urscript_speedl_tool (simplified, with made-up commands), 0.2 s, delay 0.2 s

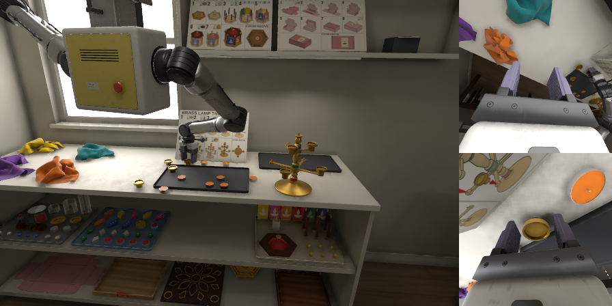R -220 540 1350, 0 100 0, 83 0 -56, 62. L -737 188 1406, 0 100 0, 95 0 31, 52. Base. Camera 570, 0 35 94, 100 -1 0

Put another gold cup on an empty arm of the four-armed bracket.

right: speedl(in_tool([0.000, 0.001, 0.002, 0.03, 0.03, 0.00]), a=5)
right: rq_move(142)
left: speedl(in_tool([0.000, 0.000, 0.000, 0.00, 0.00, 0.00]), a=5)
left: rq_move(113)
set_base([0.000, 0.000, 0.00])
